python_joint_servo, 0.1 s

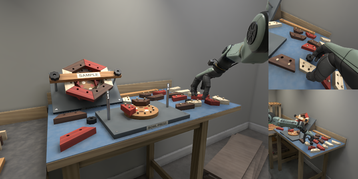R joints 8 27 61 30 -64 -37, 718 27 65, -8 17 -98, 91 42 0, 55, tips 19 19 149, 31 93 150, 8 93 150, -13 48 80. Torso joints 765. Base. Camera -154 251 281, 96 16 -22, 17 -99 -1
arm.servo_j([0.145, 0.476, 1.064, 0.531, -1.111, -0.647])
arm.gripper.move(0.055)
arm.move_thumb(0.019, 0.019, 0.149)
arm.move_index(0.031, 0.093, 0.150)
arm.move_middle(0.008, 0.093, 0.150)
arm.move_ring(-0.013, 0.048, 0.080)
torso.move(0.765)
base.move(0.000, 0.000, 0.000)

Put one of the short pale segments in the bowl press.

arm.servo_j([0.144, 0.474, 1.056, 0.531, -1.100, -0.651])
arm.gripper.move(0.056)
